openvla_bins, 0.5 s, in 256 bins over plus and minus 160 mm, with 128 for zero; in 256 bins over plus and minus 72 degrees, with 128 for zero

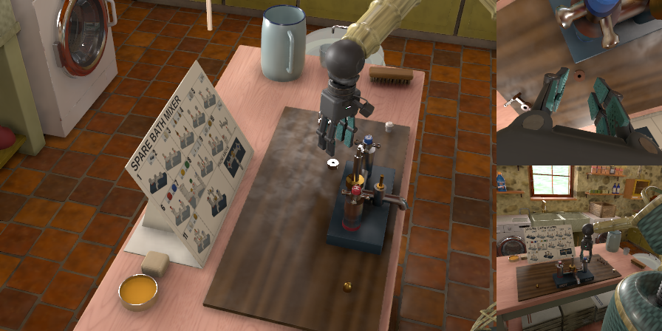R 214 -60 1552, 0 76 65, -81 38 -44, 47. Base. Camera 1925, 0 -76 -65

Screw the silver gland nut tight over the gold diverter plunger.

128 147 145 128 116 118 106 128 128 128
